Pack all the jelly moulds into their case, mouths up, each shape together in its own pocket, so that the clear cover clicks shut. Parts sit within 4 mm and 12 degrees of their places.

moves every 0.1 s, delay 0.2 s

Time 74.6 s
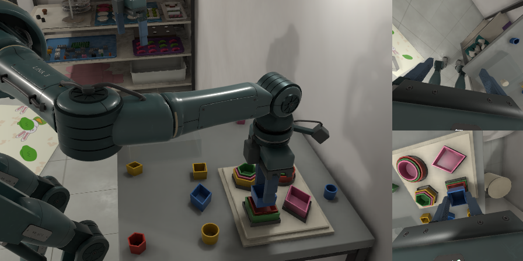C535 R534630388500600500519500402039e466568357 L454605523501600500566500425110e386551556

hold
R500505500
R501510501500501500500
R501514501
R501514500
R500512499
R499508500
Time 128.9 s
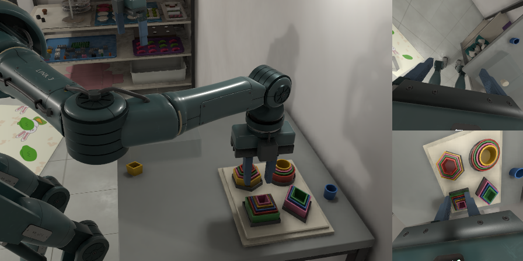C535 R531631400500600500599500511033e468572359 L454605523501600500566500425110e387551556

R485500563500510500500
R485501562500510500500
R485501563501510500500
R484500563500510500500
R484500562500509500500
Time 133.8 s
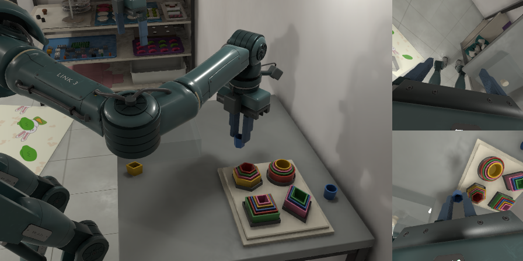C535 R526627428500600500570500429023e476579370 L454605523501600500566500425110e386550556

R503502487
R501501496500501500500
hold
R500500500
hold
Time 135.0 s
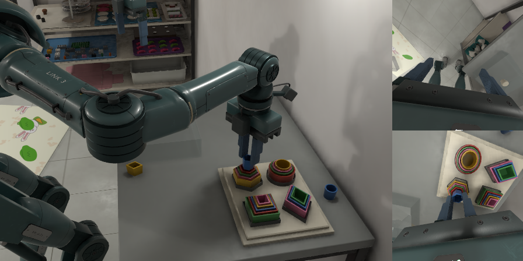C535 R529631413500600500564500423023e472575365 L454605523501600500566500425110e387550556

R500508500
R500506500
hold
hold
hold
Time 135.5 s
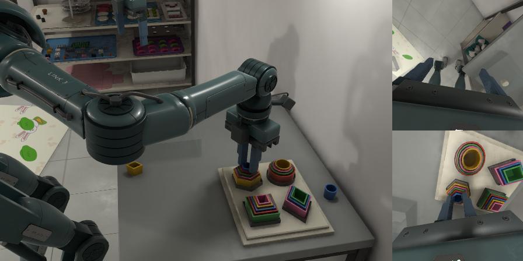C535 R529636413500600500564500423023e472576365 L454605523501600500566500425110e387550556

hold
hold
R500500499
R501500498
R501500497
R501500497
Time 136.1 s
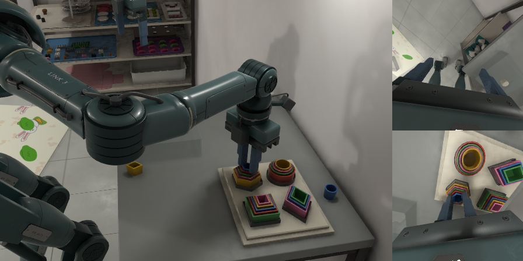C535 R529636413500600500564500423023e472576365 L454605523501600500566500425110e387550556

hold
hold
R500500501
R499500502
hold
hold
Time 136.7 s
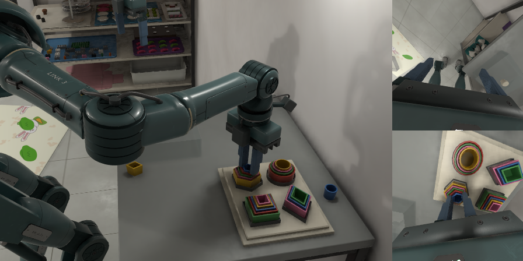C535 R530636412500600500564500423023e472576364 L454605523501600500566500425110e387550556

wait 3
R500500500500499500510
R500500500500499500507
hold
R500499500
R500498500
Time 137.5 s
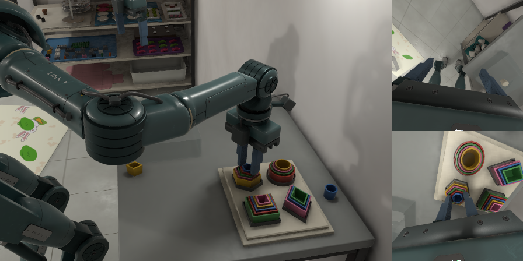C535 R529636412500600500565500424030e472576365 L454605523501600500566500425110e387550556

R500495500500501499500
R495491501500504500500
R488488502500507500500
R476489504499514500500
R462494506499522501500
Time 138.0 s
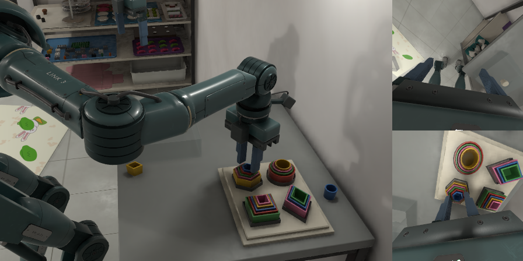C535 R529634412500600500563500422030e472575364 L454605523501600500566500425110e387550556

R452499508499528503500
R447500508499531504500
R445500509500532504500
R444500510500532504500
R444500510501532504500
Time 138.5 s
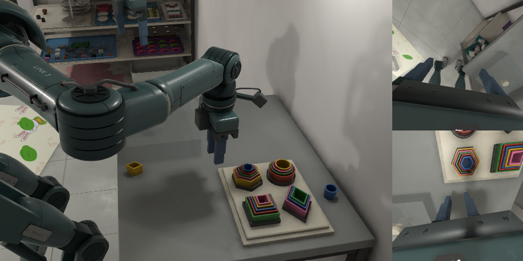C535 R508631416496600499526500403030e466567357 L454605523501600500566500425110e387550556

R444501510501533505500e486487489
R445501510502532505500
R448501510502530504500
R456503508502525504500
R468505507502518504500
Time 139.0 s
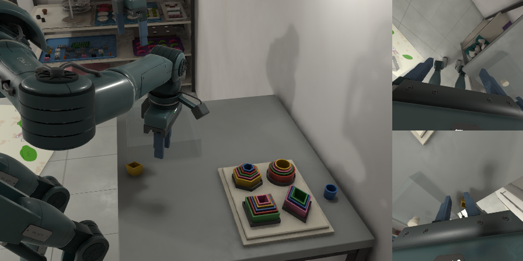C535 R481631420490599503472500404030e458559351 L454605523500600500566500425110e387551556

R482505504502511503500
R493503502
R498501501
hold
hold
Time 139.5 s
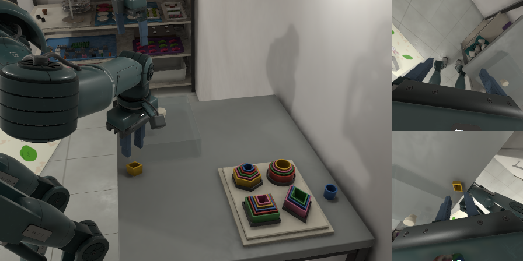C535 R463633424486599510441500419030e455555349 L454605523501600500566500425110e387550556

hold
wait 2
R501505498500501500500
R501510496
R500513497500501500500
R500513499
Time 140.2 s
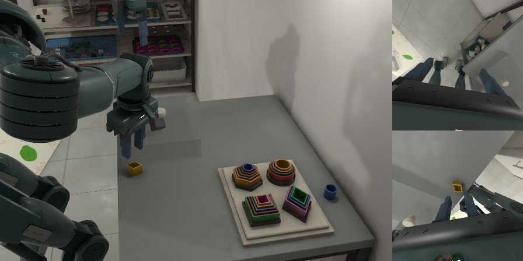C535 R463634423486599510441500420030e455555349 L454605523501600500566500425110e387550556

R500514500
R500514500
R500512500
R500509500500500500496
R500506500
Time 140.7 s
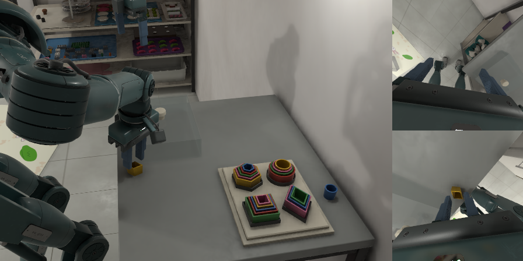C535 R463642423486599510440500420030e457557350 L454605523501600500566500425110e387550556

R500503500500500500496
hold
R500500500500500500496
hold
hold
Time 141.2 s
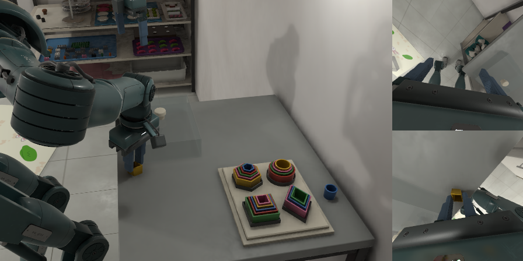C535 R463644423486599510440500420022e458558351 L454605523501600500566500425110e387550556

hold
R500500500500500500496
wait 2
R503494499500498500500
R508486497500496500500
R519475493500490500500
R530467489500482500500
R542466486499475501500
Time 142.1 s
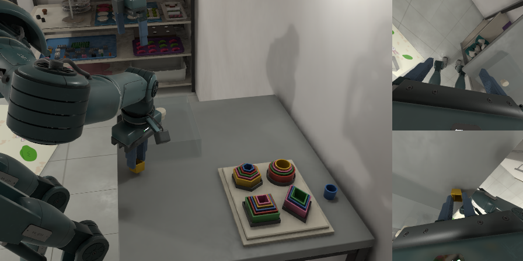C535 R466640422486599509444500417022e457557350 L454605523501600500566500425110e387550556

R550470483499471501500
R554482481499469501500
R554493481500468500500
R555499481500468500500
R555501481499468500500
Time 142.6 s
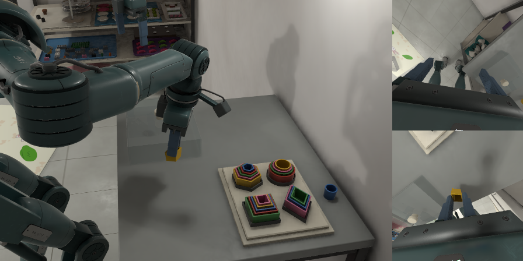C535 R488626414483598503484500401022e458558351 L454605523501600500566500425110e387550556

R555502481499468500500
R556502481499467500500
R555502481499468499500
R556502481499468499500
R557504481499468499500e523517535
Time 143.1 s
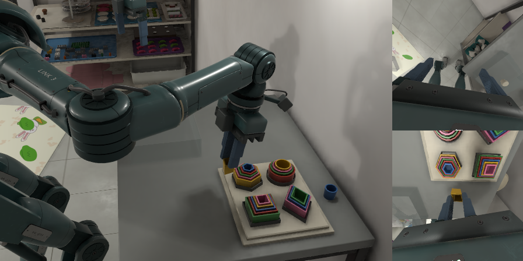C535 R520625403484598492548501412022e469572360 L454605523501600500566500425110e387550556

R554507482499469500500e522510538
R547508485499472500500
R539508488499477499500
R525506492499485498500
R513504495499492499500
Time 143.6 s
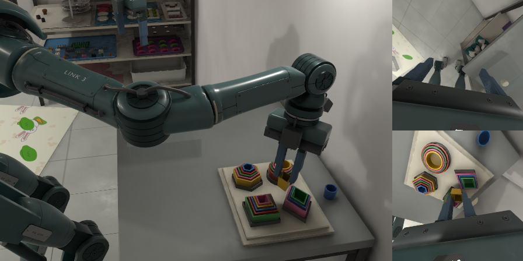C535 R546627395489599487584502446022e481579379 L454605523501600500566500425110e386550556

hold
R502501500
R501501500499500499500
hold
hold
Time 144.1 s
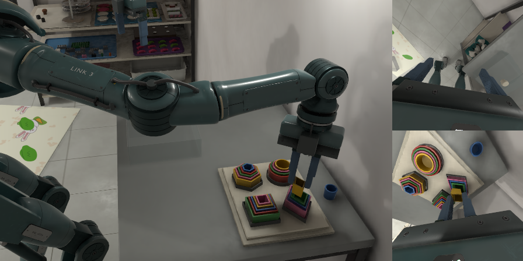C535 R553629392493599485591501459022e484579386 L454605523501600500566500425110e387550556

hold
R503502500
R505506499500501500500
R504509499
R501511499
R500511500
